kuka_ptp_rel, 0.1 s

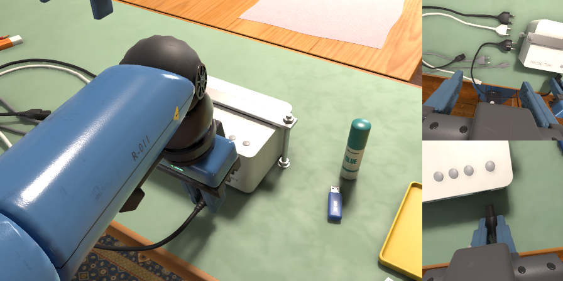R joints -16 -2 83 -4 -68 17, 435 -127 40, 25 0 -97, 0 -100 0, 16. L joints -12 17 93 0 -111 12, 501 124 226, 0 0 -100, 0 -100 0, 94. Torso joints 833. Camera 133 -348 476, 61 42 -67, 55 -84 -3

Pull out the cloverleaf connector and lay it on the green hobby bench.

R: PTP_REL {A1 0.10, A2 0.21, A3 -1.42, A4 -0.02, A5 1.21, A6 -0.01}
R: GRIP(0.2)
